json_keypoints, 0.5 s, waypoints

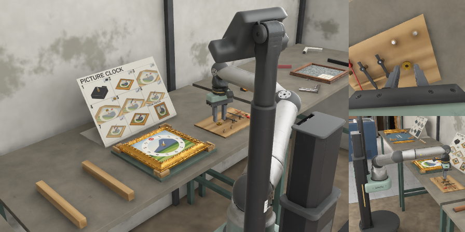R 498 -412 39, 0 0 -100, 30 95 0, 33. Base. Camera -457 782 764, 65 -63 -42, -70 -71 -3
{"arm": {"points": [497.6, -411.2, 159.1, 489.9, -436.8, 39.2, 505.9, -386.3, 39.1]}, "base": [0.0, 0.0, 0.000]}

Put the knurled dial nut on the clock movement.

{"arm": {"points": [497.4, -411.2, 141.6, 489.8, -436.7, 21.6, 505.8, -386.2, 21.5]}, "base": [0.0, 0.2, 0.000]}
